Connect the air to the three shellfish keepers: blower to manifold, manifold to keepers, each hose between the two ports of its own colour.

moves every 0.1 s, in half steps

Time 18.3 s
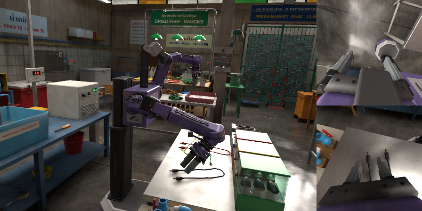C513 R534630481437577488480499598046e491565516 L581566733500600500474500403094e512511684

R496516482496506510500
hold
hold
hold
hold
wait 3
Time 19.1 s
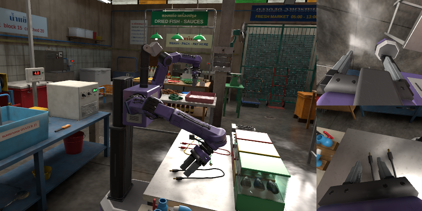C513 R534631479435575488482500598046e495567517 L581566733500600500474500403094e513511685

R490508502500500500483
R482518500500500500477
R476528500
R478534500
R482532500
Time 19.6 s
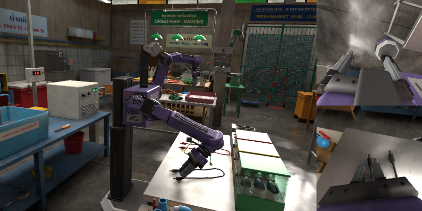C513 R530635479435575488482500598023e492568516 L581566733500600500474500403094e513511685

R488528500
hold
R496510500
hold
hold
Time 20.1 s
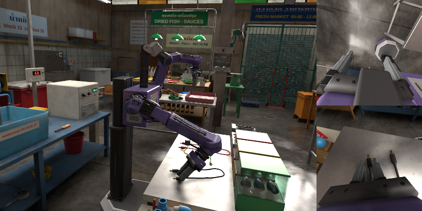C513 R529638479435575488482500598023e491569515 L581566733500600500474500403094e513511685

hold
R500500500500500500477
hold
hold
hold
R504488502502498494500
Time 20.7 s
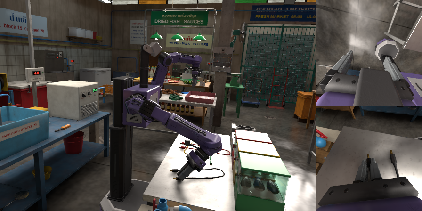C513 R529638479435575488482500598013e491570515 L581566733500600500474500403094e513511685

R508470504504496486500
R514456506506492472500
R518454506508492462500
R520458508510492454500
R522462508512492450500
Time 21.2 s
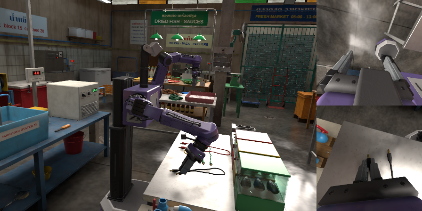C513 R532632480449585489478500597013e481567512 L581566734500600500474500403094e513511685

R528454512510486456500
R534434516508476470500
R540424522504466486500
R546428526502458496500
R548446528500452500500
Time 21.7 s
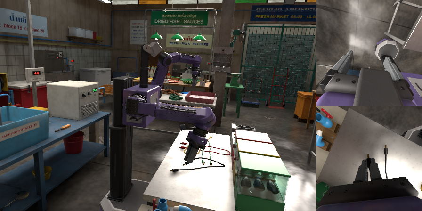C513 R539619484469594486459500591013e474565511 L581566733500600500474500403094e513511685

R550464528500448500500
R548478526500448502500
R546484526498448504500
R546486526494448506500
R546488524492448508500
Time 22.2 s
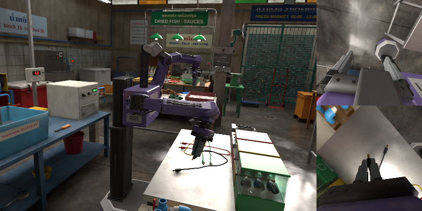C513 R547615488473593476433500574013e479561513 L581566733500600500474500403094e512511684

R546488524490448508500
R546488522488448508500
R546486524488450508500
R546486524486448506500
R548486524486448506500
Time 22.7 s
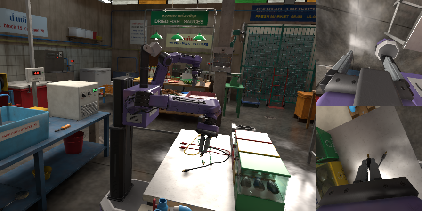C513 R557612493480589459410500544013e484558515 L581566733500600500474500403094e512511684

R548486524486448506500
R550486524486450504500
R550486526486450504500
R550486526486448502500
R550486528484448500500
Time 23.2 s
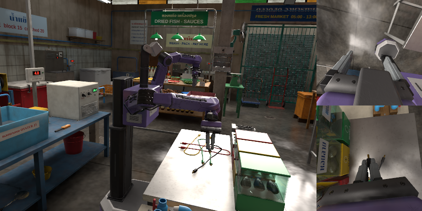C513 R567610498494584446401500511013e487555517 L581566733500600500474500403094e512511684

R550486530484448500500
R552488536484448498500
R554490542486448498500
R554492552486448496500
R554496564486448496500
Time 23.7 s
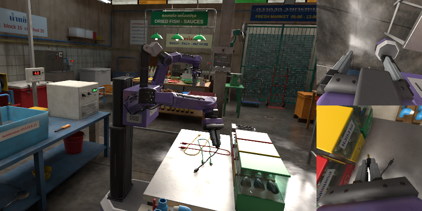C513 R577608506515578439403500476013e488554518 L581566733500600500474500403094e513511685

R553498578488448496500
R555502594492448496500
R555506610496448498500
R555510624498450498500
R553514636500450500500
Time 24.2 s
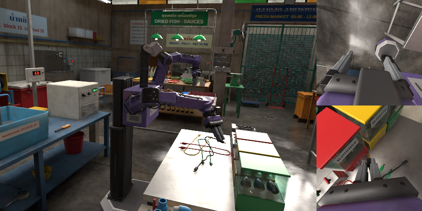C513 R587608526537575445417500445013e492554519 L581566733500600500474500403094e512511684

R549516646500452500500
R547520650500456500500e558502530
R543522652500458500500
R541524652502460500500
R541524654502462500500
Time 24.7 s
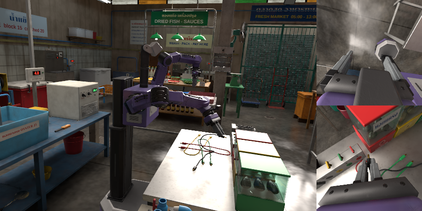C513 R596612554551575457436500423013e503554526 L581566733500600500474500403094e512511684

R539522654502462500500
R539524654500464500500
R539524652500462500500
R541530644500464498500
R541540630502464498500
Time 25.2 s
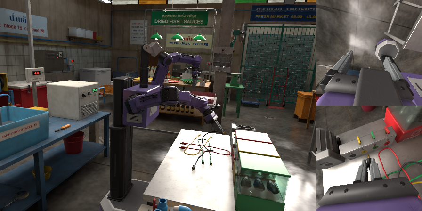C513 R603617581559575469454499411013e516555537 L581566733500600500474500403094e513511684

R543556600502468498500
R544572560502474500500
R542572524500480500500
R542558500
R534536492500492498500
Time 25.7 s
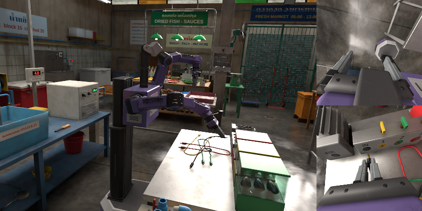C513 R611629594563575480470500405013e524563544 L581566733500600500474500403094e512511684

R522516492
R510506496
R504500498500500500500
hold
hold
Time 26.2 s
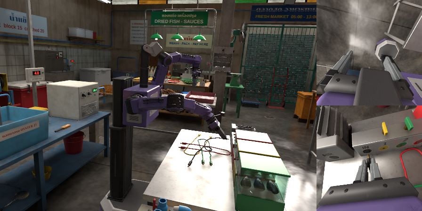C513 R614631593564575481472500404013e525565544 L581566733500600500474500403094e513511684

hold
hold
hold
hold
hold
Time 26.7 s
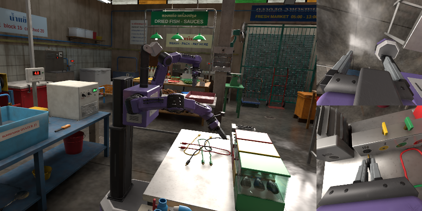C513 R614631593564575481472500404013e525565544 L581566733500600500474500403094e513511685

hold
hold
hold
hold
hold
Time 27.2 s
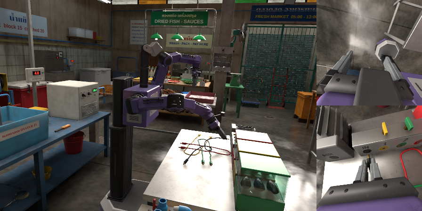C513 R614631593564575481472500404013e525564544 L581566733500600500474500403094e513511685

hold
hold
hold
hold
hold
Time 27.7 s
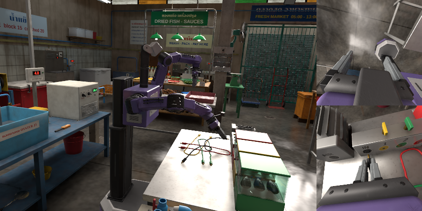C513 R614631593564575481472500404013e525564544 L581566733500600500474500403094e513511684

hold
hold
hold
hold
hold
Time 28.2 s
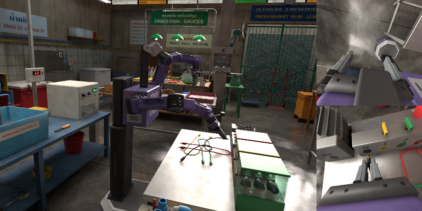C513 R614631593564575481472500404013e525564544 L581566733500600500474500403094e513511684

hold
hold
hold
hold
hold
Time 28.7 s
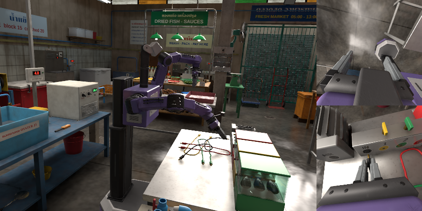C513 R614631593564575481472500404013e525564544 L581566733500600500474500403094e513511684

hold
hold
hold
hold
hold
